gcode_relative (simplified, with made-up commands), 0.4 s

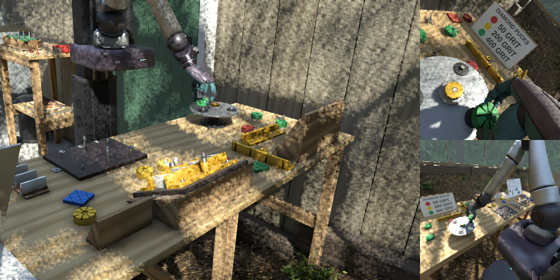R 466 150 115, 0 0 -100, 94 35 0, 41, tips 15 16 124, 24 72 125, 5 72 125, -11 43 56, -22 42 51. Base. Camera 1491 -846 501, -65 67 -36, 70 72 7

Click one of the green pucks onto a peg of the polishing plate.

G91 G1 X-1.2 Y1.4 Z-3.7 A0.5 B0.3 C0.5 S26.3
